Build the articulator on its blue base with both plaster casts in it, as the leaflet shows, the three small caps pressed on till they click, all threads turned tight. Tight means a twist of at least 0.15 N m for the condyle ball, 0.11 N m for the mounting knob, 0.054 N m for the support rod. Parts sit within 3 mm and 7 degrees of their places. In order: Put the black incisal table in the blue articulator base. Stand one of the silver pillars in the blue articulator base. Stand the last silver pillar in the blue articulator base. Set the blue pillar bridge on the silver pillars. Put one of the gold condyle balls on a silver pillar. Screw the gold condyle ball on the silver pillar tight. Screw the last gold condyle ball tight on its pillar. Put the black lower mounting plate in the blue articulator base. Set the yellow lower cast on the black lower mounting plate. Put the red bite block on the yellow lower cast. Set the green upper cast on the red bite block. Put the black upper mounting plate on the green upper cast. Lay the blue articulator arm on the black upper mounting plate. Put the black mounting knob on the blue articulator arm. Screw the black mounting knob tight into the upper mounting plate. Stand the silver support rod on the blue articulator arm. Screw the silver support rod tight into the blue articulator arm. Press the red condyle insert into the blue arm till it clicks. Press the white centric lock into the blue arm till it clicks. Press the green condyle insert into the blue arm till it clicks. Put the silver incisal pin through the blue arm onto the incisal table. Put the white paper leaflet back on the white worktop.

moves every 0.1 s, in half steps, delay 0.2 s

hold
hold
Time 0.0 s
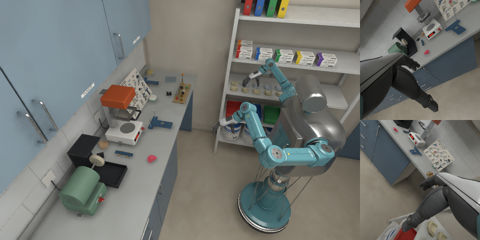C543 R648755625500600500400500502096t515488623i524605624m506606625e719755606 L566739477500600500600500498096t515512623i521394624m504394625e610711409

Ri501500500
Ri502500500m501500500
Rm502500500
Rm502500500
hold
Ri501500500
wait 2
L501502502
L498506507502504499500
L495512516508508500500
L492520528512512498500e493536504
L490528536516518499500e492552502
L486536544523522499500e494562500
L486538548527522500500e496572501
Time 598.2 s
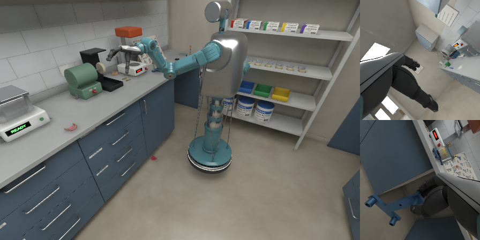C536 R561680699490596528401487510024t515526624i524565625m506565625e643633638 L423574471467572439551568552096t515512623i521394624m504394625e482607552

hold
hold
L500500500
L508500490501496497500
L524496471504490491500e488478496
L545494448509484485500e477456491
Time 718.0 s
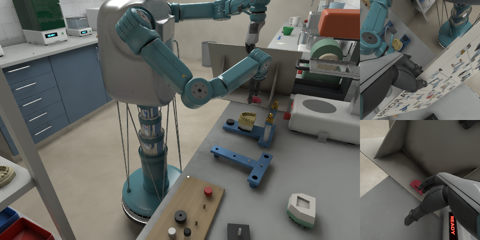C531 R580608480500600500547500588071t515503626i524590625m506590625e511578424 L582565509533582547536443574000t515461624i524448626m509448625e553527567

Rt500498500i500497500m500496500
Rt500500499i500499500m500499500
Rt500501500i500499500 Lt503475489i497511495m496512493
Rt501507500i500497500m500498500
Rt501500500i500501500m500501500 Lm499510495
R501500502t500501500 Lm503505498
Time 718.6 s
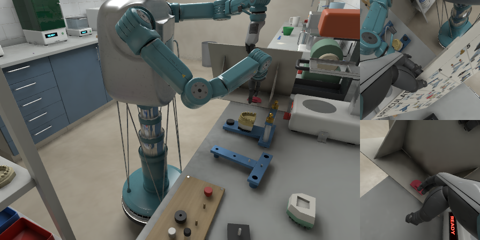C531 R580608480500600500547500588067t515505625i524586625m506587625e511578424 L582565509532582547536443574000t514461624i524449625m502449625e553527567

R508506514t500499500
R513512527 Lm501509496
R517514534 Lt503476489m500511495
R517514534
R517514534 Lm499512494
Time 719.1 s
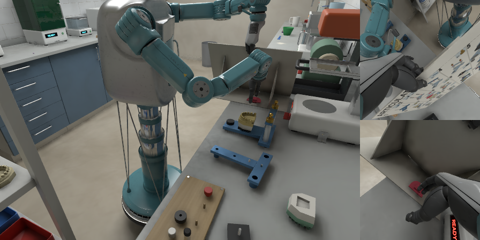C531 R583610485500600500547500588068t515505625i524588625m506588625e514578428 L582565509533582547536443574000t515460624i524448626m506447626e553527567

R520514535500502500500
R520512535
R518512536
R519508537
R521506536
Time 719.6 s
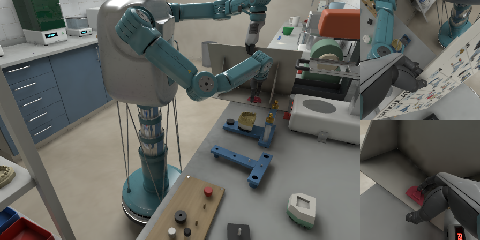C531 R588613494499600500548500588068t515505625i524588625m506588625e518576437 L582565509533582547536443574000t516460624i524448626m507448626e553527567

R518512531
R515518526
R509524516
R504528507
R500520500502502499500
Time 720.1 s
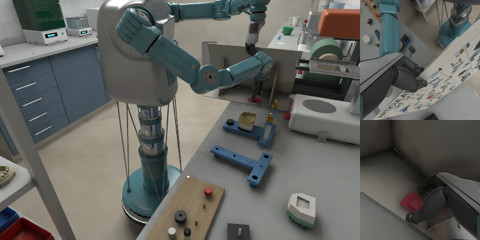C531 R592617502499600500548500588068t515505625i524588625m506588625e521574446 L582565509533582547536443574000t516460624i524448626m507448626e553527567

hold
hold
R500500500
Rt500502500i500497500m500497500
Rt500507500i500491500m500492500
Rt500511500i500487500m500488500
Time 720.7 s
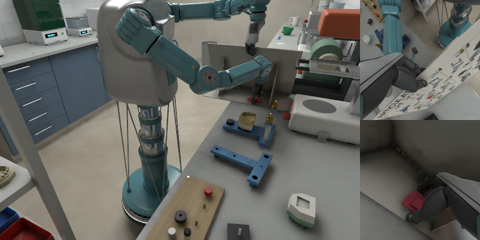C531 R592620502500600501548500587067t515506625i524587625m506588625e520575446 L582565509533582547536443574000t516460624i524448626m507448626e553527567

Rt500511500i500495500m500490500
Rt500498500m500495500
Rt500504500i500498500m500499500
Rt500511499i499494500m500496499
Rt501518498i499492499m500494498
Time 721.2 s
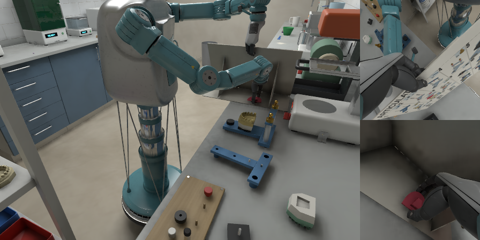C531 R592620502500600501548500588053t516511625i524579625m506579626e520575446 L582565509533582547536443574000t516460624i524448626m507448626e553527567

R498500497t501516498
R491496484500494500500t501517497i499490498m500491498
R483492471500488500500
R478492462500484500500i499491499
R474498455500484500500
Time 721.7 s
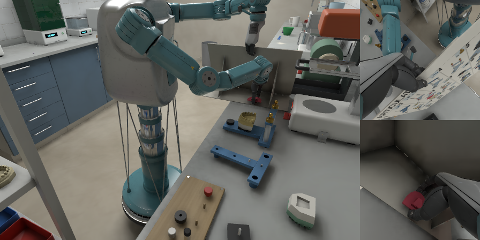C531 R590619499500600501545499590049t516513624i524577625m506578625e519576443 L582565509533582547536443574000t516460624i524448626m507448626e553527567

R473500453500482500500
R473500453500482500500
R473502453498482501500t499494502i501504501m500503502 Lt502476489m498512493
R473502453499482503500
R479502464501486502500
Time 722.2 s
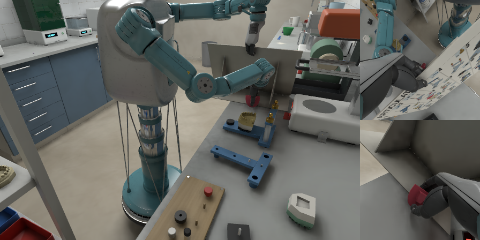C531 R583619486500600500529500596029t516527623i523571625m506571624e515578432 L582565509533582547536443574000t516460624i524448626m508448625e553527567

R490502483 Lt501476489i497511496m496513493
R498500497
hold
R500500500
Rt500497500i500502500m500503500
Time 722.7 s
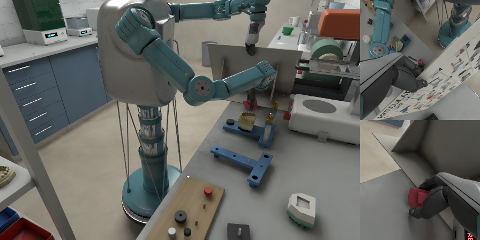C531 R581619481500600500523500597041t515519625i524575626m506575626e514578429 L582565509533582547536443574000t516461624i525448626m509448625e553527567

R500502500t500492500i500508500m500508500
R500504500t500487500i500513500m500513500
R498506501t500487500i500513500m500513500
hold
R500502500
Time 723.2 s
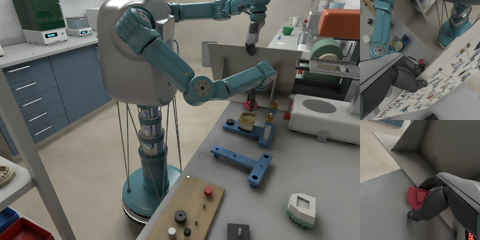C531 R581620481500600500523500597065t515507625i524587626m506587626e514578429 L582565509533582547536443574000t516461624i525448626m509448625e553527567

hold
Ri500501500
Rm501501499
Rm501502499
Rm500501500
hold
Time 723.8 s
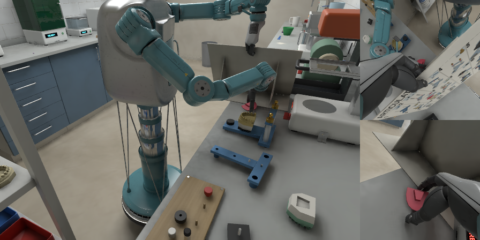C531 R581620481500600500523500597074t515503625i524591626m507591625e514578429 L582565509533582547536443574000t516461624i525448626m509448625e553527567

hold
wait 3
R499500503t500495500i500505500m500505500
R499498505t500494500i500506500m500507500
R498498508m500508500
R500500507m500503500
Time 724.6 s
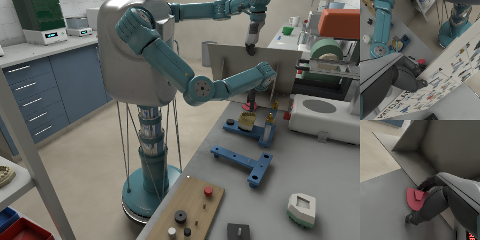C531 R581620482500600500523500597079t515500625i524594626m506594626e514578429 L582565509533582547536443574000t516461624i525448626m509448625e553527567

R501500509m500499500 Lt502475489i497510496
R500500507
R499500505
R499496503
R499482503
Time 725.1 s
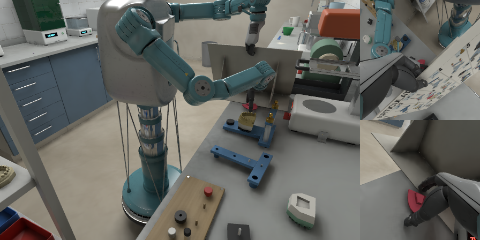C531 R580620484500600500523500597086t515497625i524597626m506598626e514578430 L582565509533582547536443574000t516461624i525448626m509448625e553527567

R500466500
R498456497
R496452493
R493452488
R491454484
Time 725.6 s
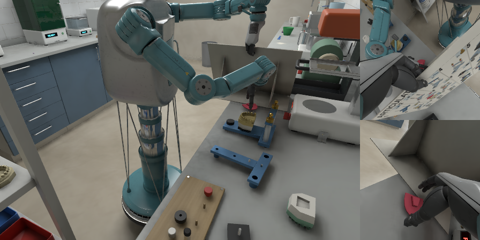C531 R580612484500600500523500597086t515497625i524597626m506597626e515576428 L582565509533582547536443574000t516461624i525448626m509448625e553527567

R493458483
R494466485
R495480491
hold
hold
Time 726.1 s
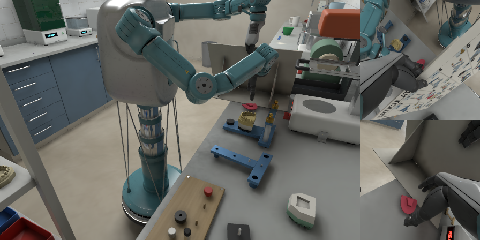C531 R578602480500600500523500597086t515497625i524597626m506597626e515574424 L582565509533582547536443574000t516461624i525448626m509448625e553527567

R500500500
R501502502500498500500t500501500i500498500m500498500
R506512506500486500500t500503500i500496500m500495500 L501498502
R508524509500474500500t500503500 L503498505
R511528512500468500500t500503500i500496500m500495500 L505498509
R511530512500468500500t500503500i500496500m500496500 L505500513
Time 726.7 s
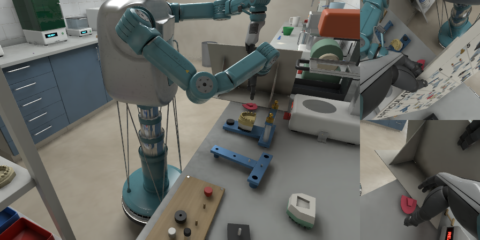C531 R579603480500600500517500599080t515499625i524594626m506594626e517573427 L582564509533582547536443574000t516461624i525448626m509448625e553527567

R510530513499468498500t500503500 L506500515
R509526511499472498500t500503500 L507498517
R506514506500482500500t500499500i500501500 L508498514t503475489i497509496
Rt500504500i500498500m500496499 L507500512
Rt500499500i500501500m500500499 L506500510
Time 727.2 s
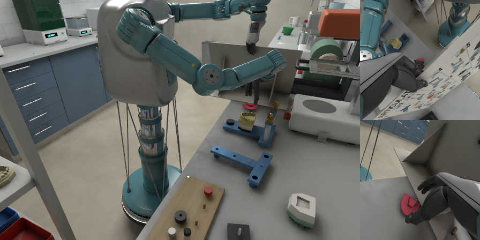C531 R581611483500600500489500599071t515503625i524590626m506590626e523568435 L584564513533582547536443574000t516461624i525448626m509449625e553527570

Rt500505500i500498500m500498500 L504500507
Rt500500499i500500499m500502501
Rt500502500i500499500m500499500
Rt500498500i500501500m500501500
Rt500499500m500501500
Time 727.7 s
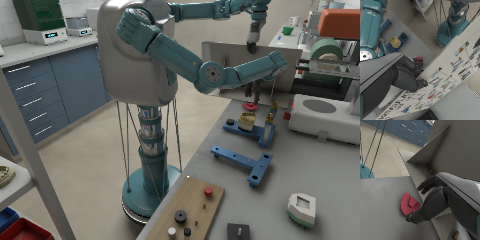C531 R581611483500600500487500599068t515505624i524589625m506588625e523568435 L585564515532582547536443574000t517461624i525448626m509449625e553527571

R501502502
R503514501
R504526502499502498500
R503534501
R501534502
R501532502
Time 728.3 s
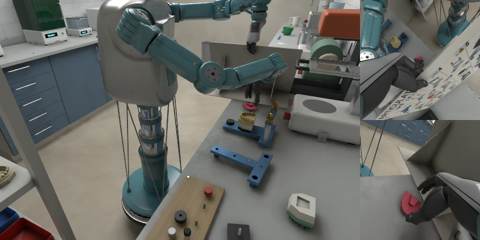C531 R582615484500600500488500599070t515504624i524589625m506589625e522569436 L585564515533582547536443574000t517461624i525448626m509449625e553527571

R500530500
R500518500
hold
R500500500
hold
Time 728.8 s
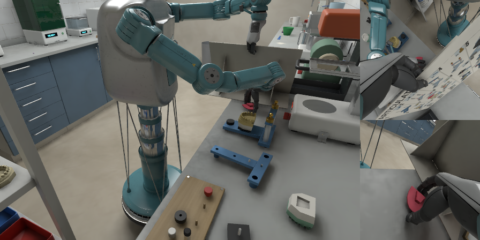C531 R582622484500600500488500599070t515504624i524589625m506589625e522571438 L585564515533582547536443574000t517461624i525448626m509449625e553527571

hold
hold
R500498500
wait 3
Rt500505500i500495500m500494500
Rt500511500i500489500m500489500
Rt500512500i500488500m500488500
Rt500502500i500499500m500499500
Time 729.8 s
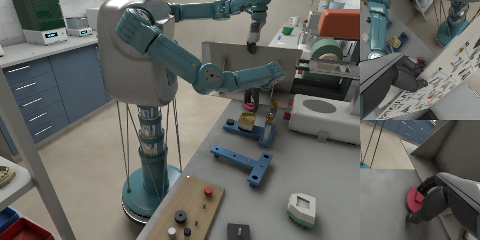C531 R582621484500600500488500599059t515509625i524584626m506583625e522571438 L585564515533582547536443574000t517461624i525448626m509449625e553527571

Rt500505500i499500500m500499500
Rt500508499i499499500m500498499
R498500501t500507500
Rt500507500i500495500m500495499
Rt500507499m500494499
hold
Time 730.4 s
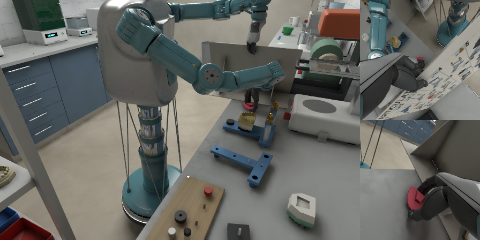C531 R582621484501600500488500599053t515513625i523582626m506581625e522571438 L585564515533582547536443574000t517461624i525448626m509449625e553527571

hold
R500498500
R500496500
R500492500
R500490500
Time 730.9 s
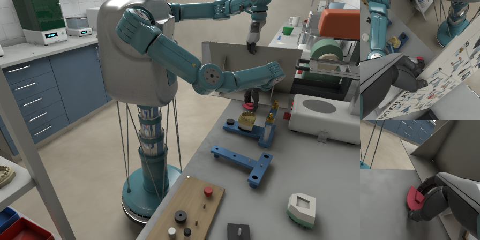C531 R582621484500600500488500599053t515513624i524580626m506580625e522571437 L585564515533582547536443574000t517461624i525448626m509449625e553527571

R500490500
R500490500
R500490500
R500492500
hold
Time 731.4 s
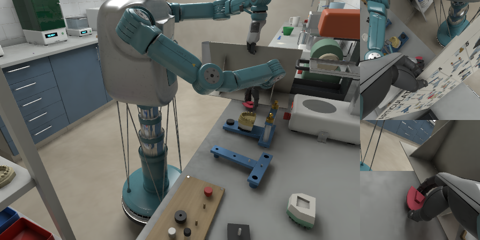C531 R582619484500600500488500599053t515513624i524580626m506580625e522570437 L585564515533582547536443574000t517461624i525448626m509449625e553527571

R500498500
hold
hold
R500478500500502500500
R500458500500506500500
R500454500500520500500
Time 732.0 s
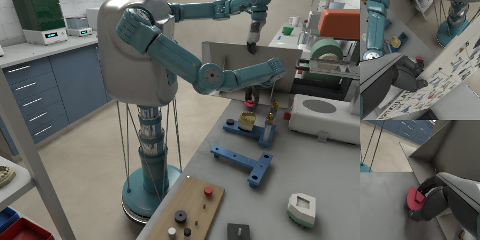C531 R582617484500600500488500599053t515513624i524580626m506580625e522570436 L585564515533582547536443574000t517461624i525448626m509449625e553527571

R500460500501532502500
R498460501501538502500 Lt503474488
R499460498500540500500
R498462497500538500500
R495462491500538500500
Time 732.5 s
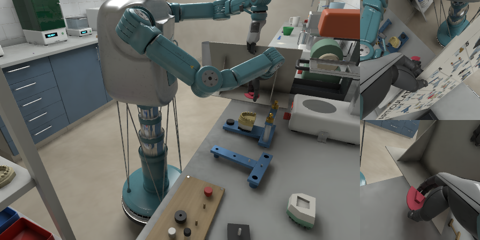C531 R582605484500600500513500599053t515513624i524580626m506580625e519572430 L585564515532582547536443574000t517461624i525448626m509449625e553527571

R494466485500538500500
R491472477500538500500
R487480470500538500500
R485486467500538500500
R484492465500538500500
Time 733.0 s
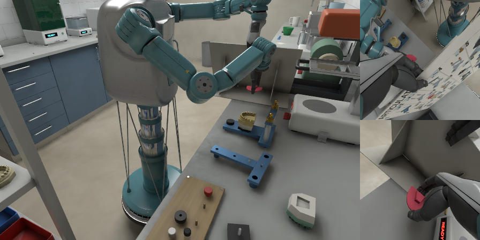C531 R580596480500600500548500588053t515513624i524580626m506580625e514575423 L585564515532582547536443574000t517461624i525448626m509449625e553527571

R484498465501540502500
R483502463501540502500
R483502463500538500500
R483500463500538500500
R484500465498538501500
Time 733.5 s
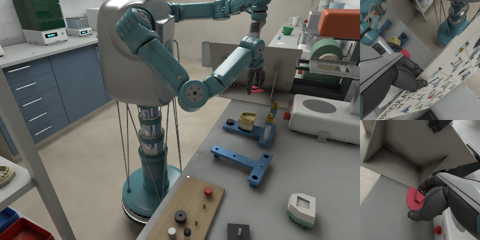C531 R576595470500600500576500565053t515513624i524580626m506580625e506579416 L585564515532582547536443574000t517461624i525448626m509449625e553527571

R484502465498538501500
R483500463500538500500
R483500463500538500500
R483500463498538501500
R485502462498538501500
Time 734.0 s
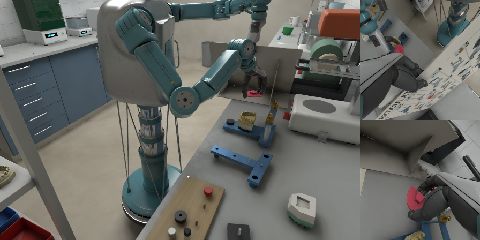C531 R572595460500600500594500533053t515513624i524580626m506580625e499582412 L585564515532582547536443574000t517461624i525448626m509449625e553527571

R486502464500538500500
R484500465500538500500
R482500464500538500500
R483500463498538501500
R486502464498538501500
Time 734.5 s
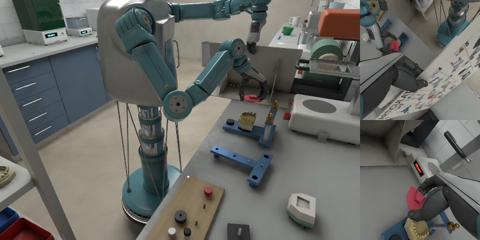C531 R568595450500600500600500498053t515513624i524580626m506580625e494584411 L585564515532582547536443574000t517461624i525448626m509449625e553527571

R486500464500538500500
R484500465500540500500
R484500465498538501500
R485500470498534501500
R491500480498520501500
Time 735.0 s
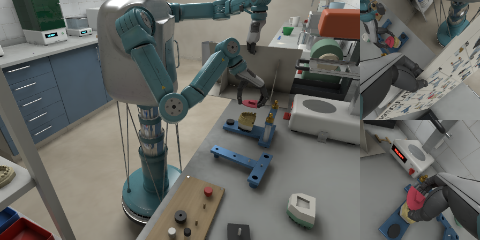C531 R564596440500600500592500462053t515513624i524580626m506580625e492586412 L585564515533582547536443574000t517461624i525448626m509449625e553527571

hold
R500500500
R501500502499500498500
hold
R498500501500500500500
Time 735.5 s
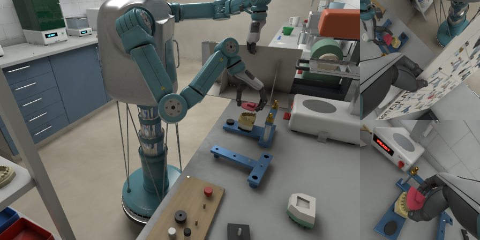C531 R563596436500600500587500450053t515513624i524580626m506580625e491586412 L585564515533582547536443574000t517461624i525448626m509449625e553527571

hold
R500502500t501508499m499496499
R501512497502494499500
R501522497504488500500e477500484
R500526496504488500500
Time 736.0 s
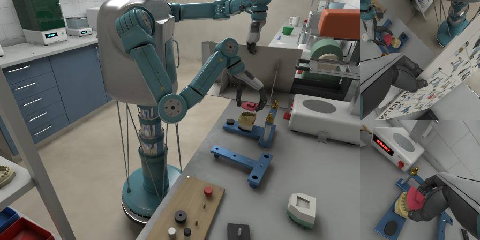C531 R563597436500600500588500452052t515513624i524580626m506580625e490587411 L585564515533582547536443574000t517461624i525448626m509449625e553527571

R500524496503492498500
R499516498
hold
hold
hold
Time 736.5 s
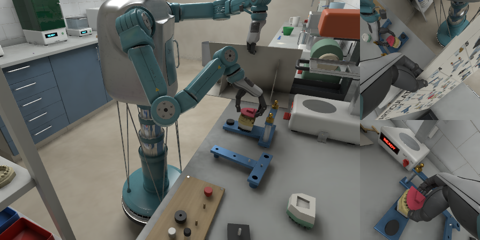C531 R563602436501600503590500457052t515513624i524580626m506580625e486587409 L585564515532582547536443574000t517461624i525448626m509449625e553527571

R500502500499498498500
R503504501
R502508499
R500510500
R500512500
R500512500
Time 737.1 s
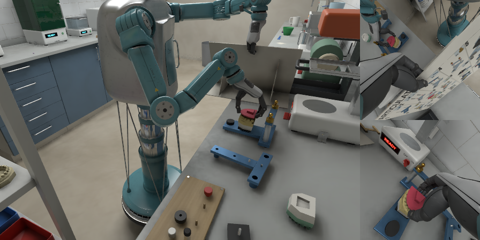C531 R563603436502600502591499458052t515513624i524580626m506580625e485587409 L585564515533582547536443574000t517461624i525448626m509449625e553527571

R500508500500498500500t499508500i500496499
R500502500500494500500
hold
hold
Rt500506500i500498500m500498500
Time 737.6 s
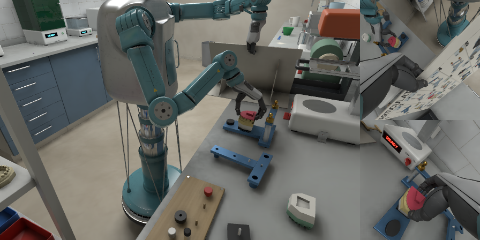C531 R563605436502600502592499460052t515512624i524580625m505580625e484588408 L585564515533582547536443574000t517461624i525448626m509449625e553527571

Rt500502500i500499500m500499500
Rt500499500i500501500m500501500
Rt500499500i500501500m500501500
Rt500498500i500502500m500502500
Rt500498500i500503500m500503500
Rt500495500i500506500m500506500
Rt500495500m500506500
Rm501504500
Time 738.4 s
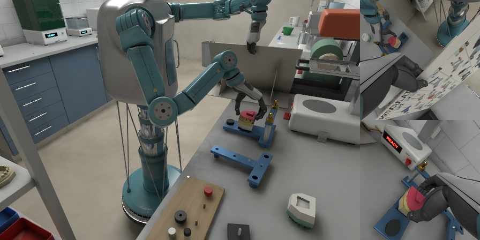C531 R563605436502600502592499460061t515509624i524585625m505584625e484588408 L585564515533582547536443574000t517461624i525448626m509449625e553527571

hold
R500498500i500501500
R498486501
R498474501
R500466500
R500462500
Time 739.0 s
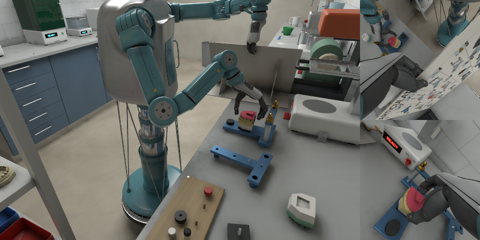C531 R563603436502600502592499460068t515505624i524588625m506588625e485587408 L585564515533582547536443574000t517461624i525448626m509449625e553527571

R500474500
hold
hold
hold
R500470500m500501500
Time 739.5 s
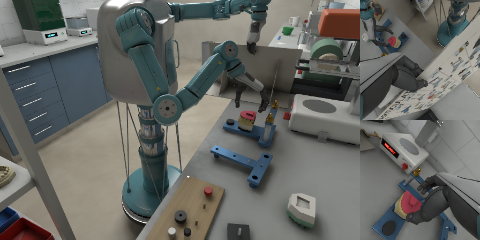C531 R563597436502600502592499460068t515505624i524588625m506588625e488586408 L585564515533582547536443574000t517461624i525448626m509449625e553527571

R500438500
R501412497498502501500e554464494
R502404487e553434464
R505422453498502501500e521414428
R506450418500504500500e479414413
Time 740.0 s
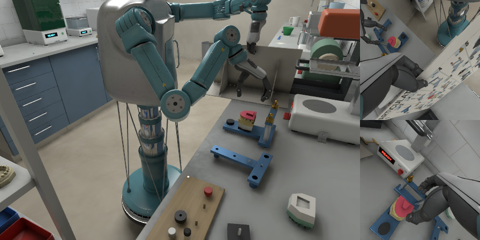C531 R563580435502600501592499460068t515505624i524588625m506589625e498577406 L585564515533582547536443574000t517461624i525448626m509449625e553527571

R505476398e450434422
R507490392e445458444
R508498391500502500500e447472461
R507500389
R507500389500504500500
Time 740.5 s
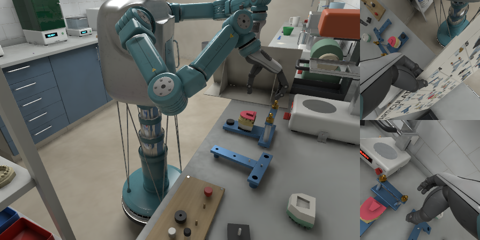C531 R566573409501600501591500458068t515505624i524588625m506589625e488562388 L585564515533582547536443574000t517461624i525448626m509449625e553527571

R507500389
R508500391497502499500
R508500391497502499500e492490493
R508500391
R508500391498504501500
